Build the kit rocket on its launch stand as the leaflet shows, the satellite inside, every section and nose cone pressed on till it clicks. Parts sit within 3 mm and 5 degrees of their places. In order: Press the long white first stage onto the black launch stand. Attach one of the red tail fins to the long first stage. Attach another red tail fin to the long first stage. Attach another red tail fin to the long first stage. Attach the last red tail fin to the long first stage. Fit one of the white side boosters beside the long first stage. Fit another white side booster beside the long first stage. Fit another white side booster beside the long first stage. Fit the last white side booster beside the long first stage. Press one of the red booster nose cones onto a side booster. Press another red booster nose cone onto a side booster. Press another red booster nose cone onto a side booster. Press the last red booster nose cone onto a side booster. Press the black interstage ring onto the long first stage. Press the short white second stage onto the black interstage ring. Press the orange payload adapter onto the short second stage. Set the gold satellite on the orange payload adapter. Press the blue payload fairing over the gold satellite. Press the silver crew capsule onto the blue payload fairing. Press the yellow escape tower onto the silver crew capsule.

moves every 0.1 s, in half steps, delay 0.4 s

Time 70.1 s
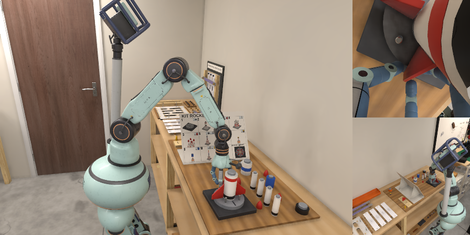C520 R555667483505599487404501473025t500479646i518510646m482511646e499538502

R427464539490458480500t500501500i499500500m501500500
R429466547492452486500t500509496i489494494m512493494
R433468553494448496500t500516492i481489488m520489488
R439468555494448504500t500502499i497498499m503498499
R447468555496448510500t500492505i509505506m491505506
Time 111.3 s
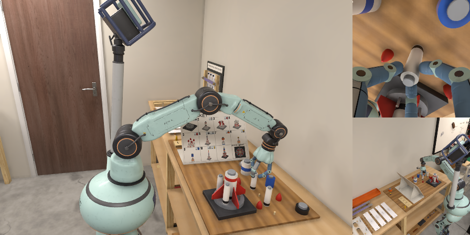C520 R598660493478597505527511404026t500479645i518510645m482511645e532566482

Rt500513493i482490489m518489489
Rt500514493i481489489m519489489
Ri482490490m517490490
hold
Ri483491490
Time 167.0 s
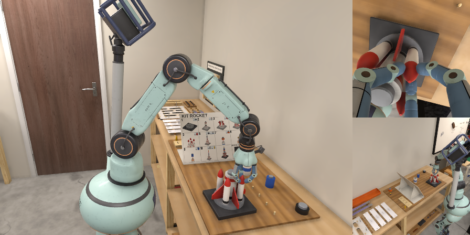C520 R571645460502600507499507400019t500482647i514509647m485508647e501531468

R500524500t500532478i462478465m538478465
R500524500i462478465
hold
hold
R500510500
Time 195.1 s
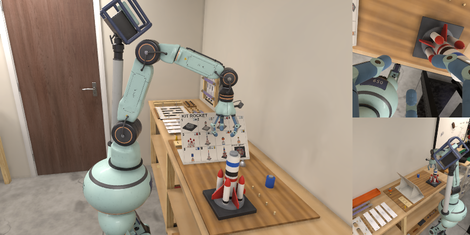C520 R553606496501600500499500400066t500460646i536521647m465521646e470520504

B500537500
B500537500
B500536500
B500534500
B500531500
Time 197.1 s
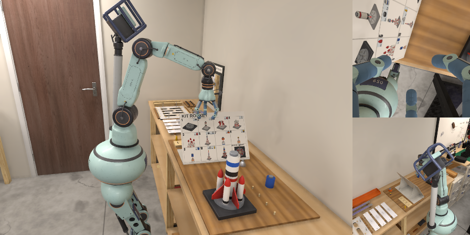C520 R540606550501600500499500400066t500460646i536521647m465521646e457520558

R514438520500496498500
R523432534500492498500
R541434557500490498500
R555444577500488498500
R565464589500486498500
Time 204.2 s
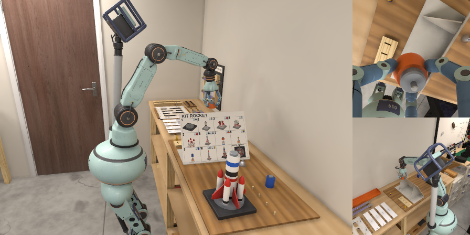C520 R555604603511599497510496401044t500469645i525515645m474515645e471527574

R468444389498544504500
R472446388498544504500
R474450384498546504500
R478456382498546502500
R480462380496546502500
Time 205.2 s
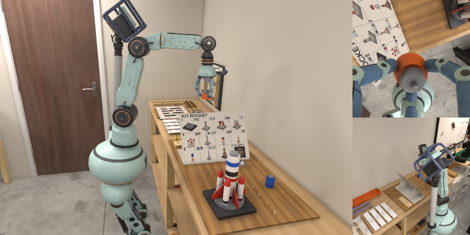C520 R538575543501600492435495425044t500469645i525515645m474515645e452519558

R508508370494534500500
R514520372494532500500
R522534376496530500500
R530546382496526500500
R540564393496522500500
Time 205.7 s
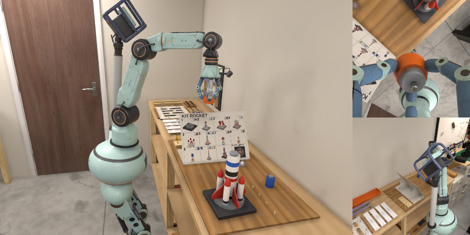C520 R538571509498599490412494453044t500469645i525515645m474515645e459521551

R548576407496520498500
R553584425496516498500
R555588439496514498500
R551584457496512498500
R542574475498508498500
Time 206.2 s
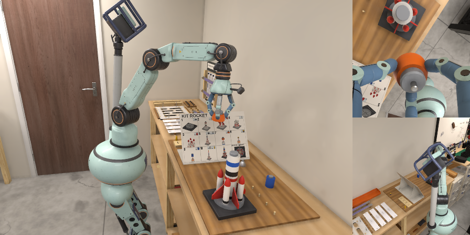C520 R546583479495599488403493476044t500469645i525515645m474515645e475531534

R530564487498504498500
R518552492498504500500i466478477m536479476
R508528496500502500500
R504510498
hold
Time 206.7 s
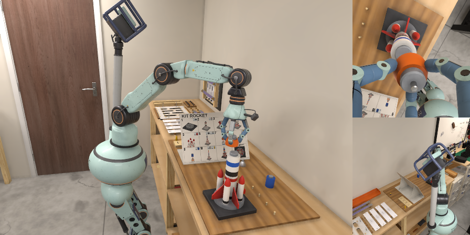C520 R559604467495599487401493487044t500469645i525515645m474515645e489546523

hold
hold
R502500502500500498500
R504500504
R504504502
R502510500502500500500
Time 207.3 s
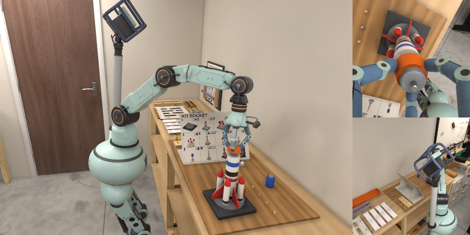C520 R561610467495599487401493488044t500469645i525514645m474515645e491549522

R500512500
R500512500
R500510500
R500512500
R500514500
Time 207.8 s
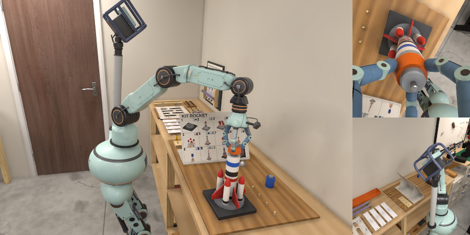C520 R561611467496599488401494488044t500469645i525514645m474515645e491549522

R500498500
hold
Ri465480477m534479476
R500498500
hold
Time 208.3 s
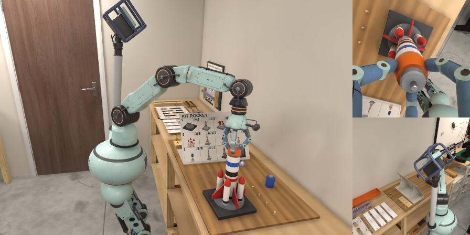C520 R561613467496599487401495488044t500469645i526514645m475515645e491549522

hold
R500504500
R500508500
R500514500
R502518500
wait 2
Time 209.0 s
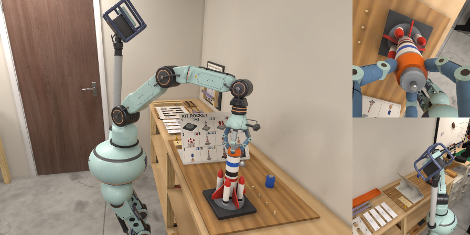C520 R561613467496599488401495488044t500469645i526514645m475515645e491549522

R500518498
R500522498
R500524500
R502526500m534480479
R502526498
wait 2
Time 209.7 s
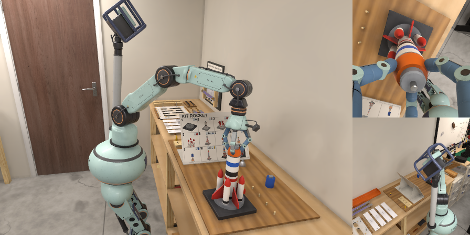C520 R561613467496599487401495488044t500469645i526514645m475515645e491549522

R502526498t500531485i462479475m536478476
R500528498
R500530498i462479474m537478475
R500524498
R502526498
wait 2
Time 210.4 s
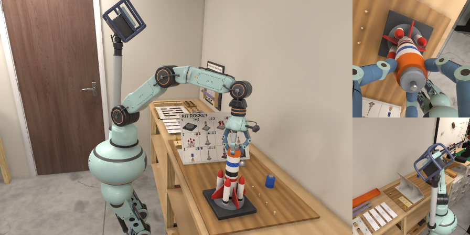C520 R561614467497599487401495488044t500469645i526514645m475515645e491549522

R500522498
R500518500
R500514500
R500510500
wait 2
R500506500
R500502498
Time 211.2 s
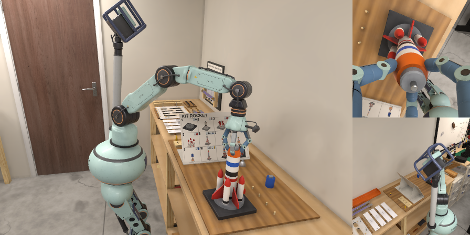C520 R561614467497599487401495488044t500469645i526514645m475515645e491549522

hold
hold
R498500500
R498496502
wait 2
R500498500
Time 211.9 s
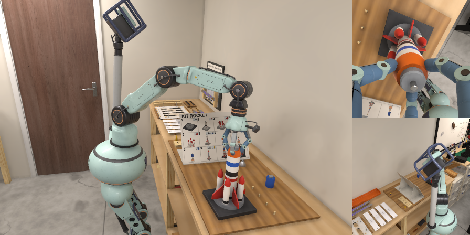C520 R561614467496599488401495488044t500469645i525514645m475515645e491549522

R500500500
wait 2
Rt500517494i479488490m521488490
Rt500501500i499500500m501500500
Rt500498500i502501500m498501500
Rt500496500i503502500m497502500
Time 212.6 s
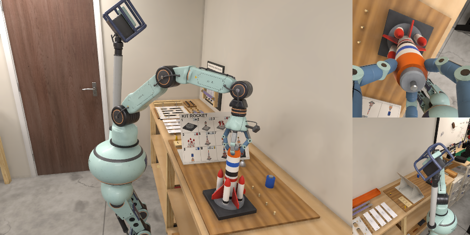C520 R561614467496599488401494488044t500469645i526514645m475515645e491549522

Rt500493500i507504500m493504500
Rt500491501i508505501m492504501
Rt500495501i506504501
hold
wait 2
R500480500
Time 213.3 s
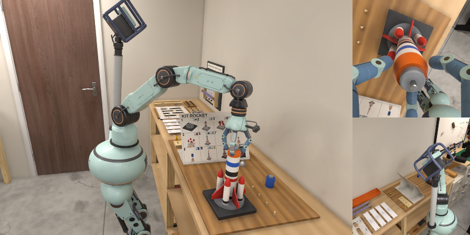C520 R561614467496599488401494488062t500460646i534519646m467520646e491549522

R500454500
R494430502
R488414506500498500500t500506500i495497500m505497500
R480398516500494500500t500512500i490494500m510494500
R474392530502492502500t500512500i489494500m510494500
R473398550502492502500t500510500i490494500m510494500
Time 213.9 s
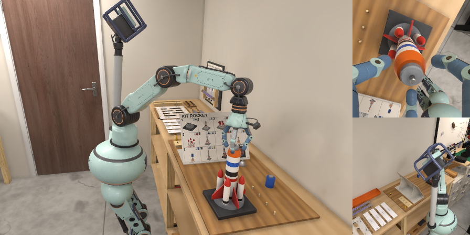C520 R561609467496599488401494488065t500459646i535520647m465521646e491549522

R475406570502490502500t500508497i489494496m511493496
R479420590502488502500t500503500i497498500m503498500
R484436604502486502500t500509497i488493495m511493495
R490454614502484502500t500519492i477487487m522487488
R494468620504482502500t500503500i495497499m505497499
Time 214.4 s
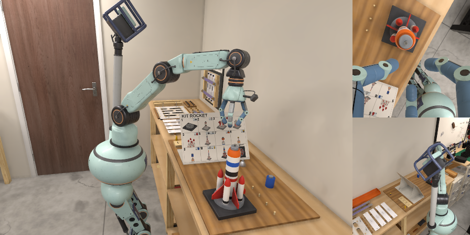C520 R556583473496599488402494483042t500472646i525514647m475515647e487543525

R498484622504480502500t500492504i510506505m491506505
R502496624504480502500
R504506624506478502500m490506504
R506512622506476500500
R508520622504476500500t500499500
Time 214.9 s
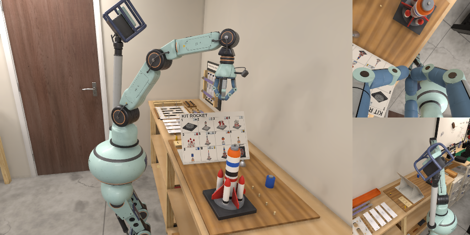C520 R551567501497599489405493469002t500488641i506503639m493503639e477531541

R510526618504476502500
R512532618506476502500
R514536616506474500500
R514542616504474500500
R516548614504474500500
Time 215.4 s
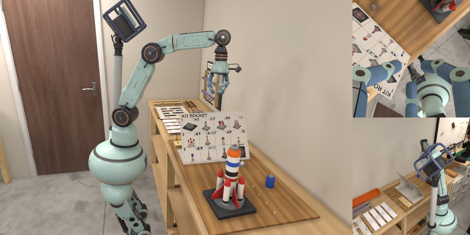C520 R551569535498600491414493450033t500475647i521512647m479512646e469525554

R518552610506474500500
R518556606506474500500
R520560606504476500500
R520564604504478500500
R522568600504478500500
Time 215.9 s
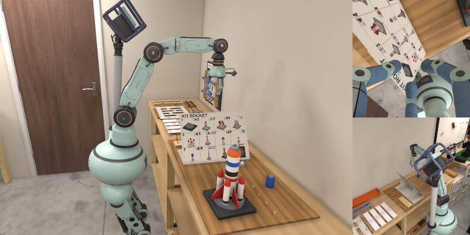C520 R554579567498600493429494430034t500475647i521512647m479513646e470525563

R522572598504478500500
R522576594504480498500
R524580590504482498500
R527584586504482498500
R527588582504484500500
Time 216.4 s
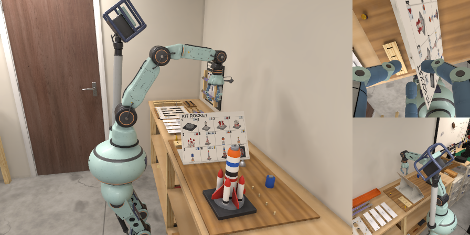C520 R559596596499600496447496416034t500475647i521512647m479513646e477530572

R529594574504486500500
R531598569502488498500
R531604561502488498500
R531608553502490498500
R531608541502492498500
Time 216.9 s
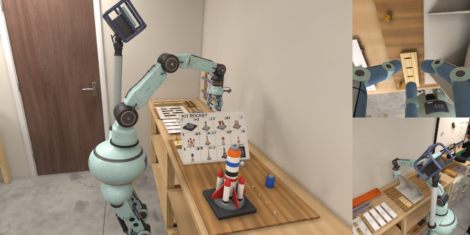C520 R565618621499600498462498407034t500475647i521512647m479513646e489542585

R531604531502492498500
R528592518502494498500
R524578508502496498500
R516564502502496498500
R510554500
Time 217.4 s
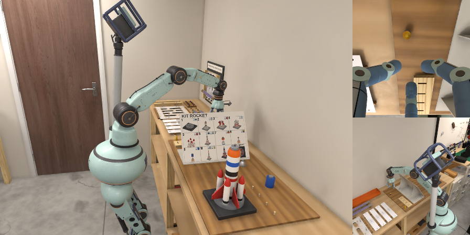C520 R573647637500600499472499404034t500475647i521512647m479513646e500562596

R504530500
R502510500
hold
hold
R502516500
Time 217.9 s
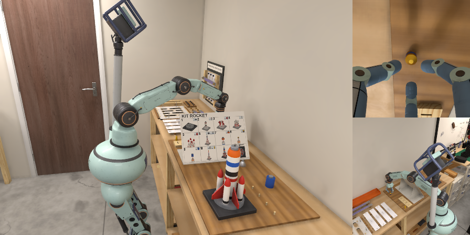C520 R578667640500600500477500403034t500475647i521512647m479513646e507576599

R504532500
R504538500t500505498i494497498m505497498
R502532500t500502500i498499500m502499500
R500520500t500505498i493496497m506496497
Rt500498501i501500501m499501501
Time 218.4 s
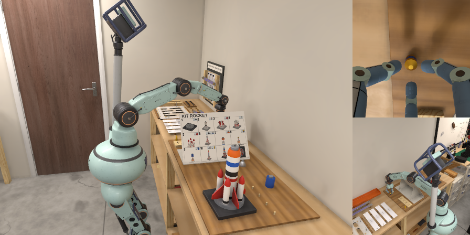C520 R578671640500600500477500403034t500475647i521512647m479513646e507578600

Rt500499501m499500501
Rt500502501i499499502m501500502
Ri497498501m503498501
Rt500505500i496498500m504498500
Rt500505500i496498500m505497500
Rt500502499i496498498m503498498
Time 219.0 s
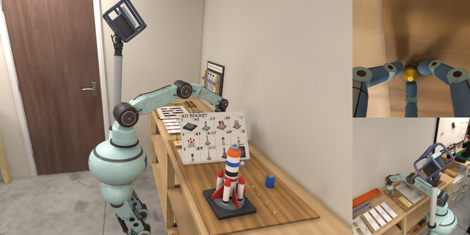C520 R579676641501600500477500403027t500478646i518510646m481511646e509582600

Rt500507497i489494495m510494495
Rt500512494i483490490m516490490
Rt500514493i482489489m518490489
hold
hold
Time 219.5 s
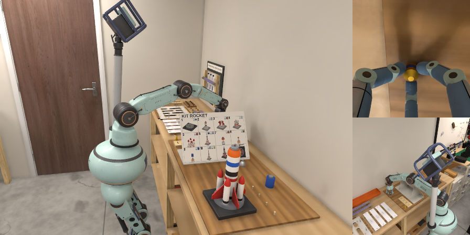C520 R579676641501600500477500403019t500482647i515509647m485509647e509582600

R500476500
R498446498
R498420494
R496408488
R494394480
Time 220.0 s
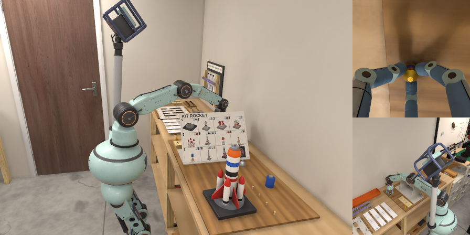C520 R579676641501600500477500403016t500483646i513507646m486508646e509582600

R493384470
R491380458
R487382450
R485390442
R483392434
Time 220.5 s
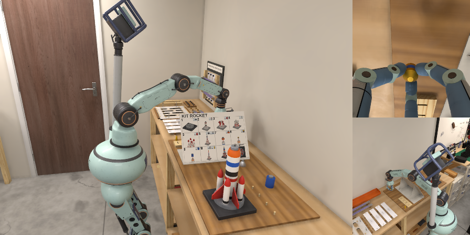C520 R578655638501600500477500403016t500483646i513507646m486508646e505569597

R481398428
R479402422500502500500
R479408418
R477412412
R476418408
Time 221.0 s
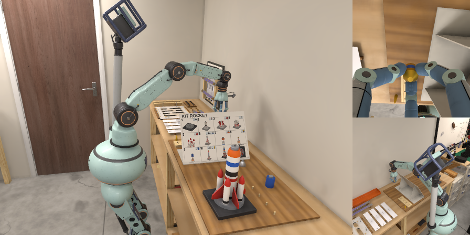C520 R575624624501600500477501403016t500483646i513507646m486508646e496551587

R476424404500502500500
R476428398
R474434396m516490490
R472438392
R472446390
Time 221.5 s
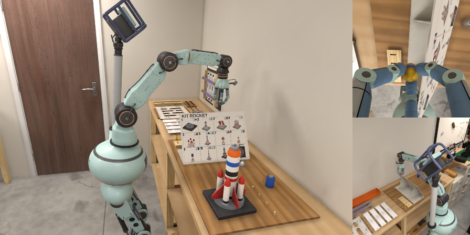C520 R569599600501600501476501403016t500483646i513507646m486508646e486536574

R472452386500502500500
R470460383
R470470381
R470482381498500500500
R470498377
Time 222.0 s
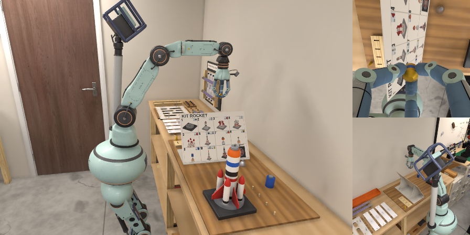C520 R562581571502600501475502403016t500483646i513507646m486508646e476528563

R470516381498502500500
R472540392
R476560408
R483574434
R493576462
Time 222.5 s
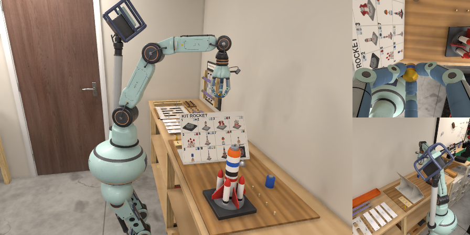C520 R555574538502600502474503403016t500483646i513507646m486508646e470525553

R496568482
R498554492
R498530496
hold
R500500500
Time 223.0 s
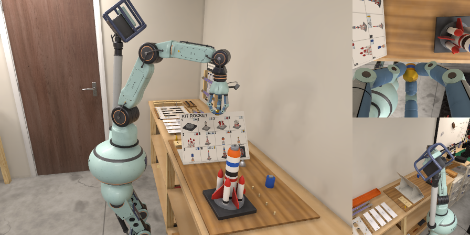C520 R550590516502600502473502404016t500483646i513507646m486508646e468525547

hold
hold
B500497500
B500492500
B500486500
B500481500
